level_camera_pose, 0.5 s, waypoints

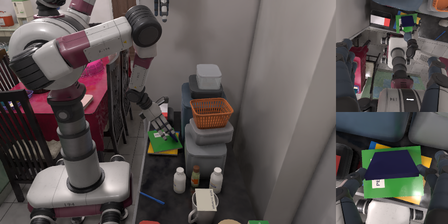R -15 630 921, 52 84 14, 26 0 -96, 85, tips 0 -53 145, 23 79 145, 0 50 147, -23 79 145. L -21 153 1043, 0 100 0, 11 0 -99, 126, tips 0 76 145, 23 -74 147, 0 -74 147, -23 -74 147. Camera 734, 0 52 86, 100 0 0
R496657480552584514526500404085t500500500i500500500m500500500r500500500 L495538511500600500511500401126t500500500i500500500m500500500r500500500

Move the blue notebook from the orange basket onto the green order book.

R489667478525596507526500403070t500509500i500501500m500485500r500501500
